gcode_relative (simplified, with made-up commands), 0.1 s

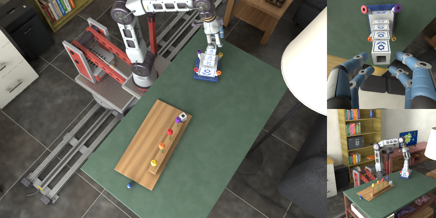R 674 154 1111, 35 15 -93, -43 90 -1, 55, tips 18 -35 147, 18 36 147, -18 24 147, -18 -25 147. Base. Camera 973 -659 2158, -26 32 -91, 81 59 -2

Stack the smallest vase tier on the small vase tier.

G91 G1 X0.0 Y0.0 Z0.0 A0.0 B0.0 C0.0 S61.6
M100 (thumb) 0.0 1.4 0.5
M100 (index) 0.0 -1.9 0.5
